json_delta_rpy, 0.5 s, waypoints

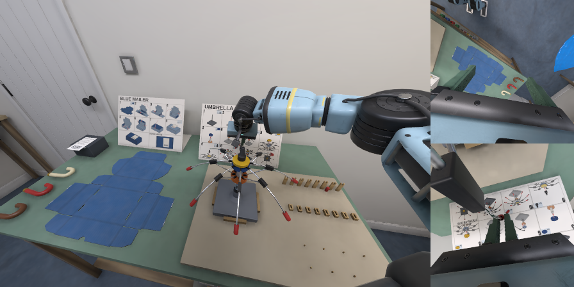R 676 -238 984, 40 -15 -91, 37 93 1, 11. L 371 466 1292, 0 0 -100, 0 100 0, 110. Base. Head -12 36. Camera 186 -19 1358, 79 -17 -59, -21 -98 0

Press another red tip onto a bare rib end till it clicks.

{"right": {"position": {"x": -9.4, "y": 1.1, "z": 8.0}, "rotation": {"roll": 0.4, "pitch": 0.7, "yaw": 0.0}, "grip": 0.05}, "left": {"position": {"x": 0.1, "y": 0.2, "z": 0.3}}}
